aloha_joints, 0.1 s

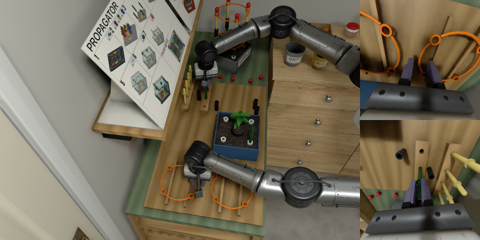R joints 106 51 -118 72 105 -78 -73, 607 -441 133, 0 0 -100, 100 0 0, 10. L joints 81 -7 -82 28 78 -87 110, 688 -1 61, 0 0 -100, 97 -26 0, 30. Torso joints 252. Base. Camera 726 545 1093, 1 -63 -77, -100 7 -7
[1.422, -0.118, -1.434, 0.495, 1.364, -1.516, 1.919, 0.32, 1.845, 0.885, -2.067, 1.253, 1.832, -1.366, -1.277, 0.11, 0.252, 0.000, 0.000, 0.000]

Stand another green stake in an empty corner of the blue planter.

[1.422, -0.120, -1.434, 0.491, 1.364, -1.515, 1.917, 0.32, 1.864, 0.886, -2.057, 1.252, 1.834, -1.394, -1.279, 0.00, 0.252, 0.000, 0.000, 0.000]
